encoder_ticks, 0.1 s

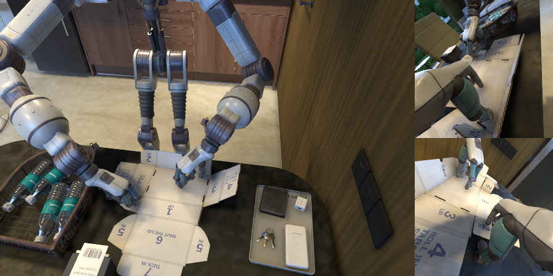R joints 77 33 -98 80 101 -25 -42, 691 -4 5, 5 12 -99, 31 94 13, 31, tips 24 23 135, 24 94 137, 8 54 93. L joints 22 37 -20 103 57 -65 -33, 584 226 23, -1 0 -100, -60 80 0, 46, tips 21 -12 154, 21 -102 154, 8 -54 91. Torso joints 537. Base. Camera 1260 336 910, -72 -5 -70, -7 100 0
2925,2422,937,2958,3196,1760,1571,31,24,23,135,24,94,137,8,54,93,2304,2465,1825,3217,2698,1306,1678,46,21,-12,154,21,-102,154,8,-54,91,537,0,0,2048

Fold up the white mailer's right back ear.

2924,2406,941,2945,3194,1761,1572,32,24,22,136,24,94,137,8,54,93,2301,2461,1823,3203,2698,1317,1665,47,21,-12,154,21,-104,154,8,-54,91,535,0,0,2048
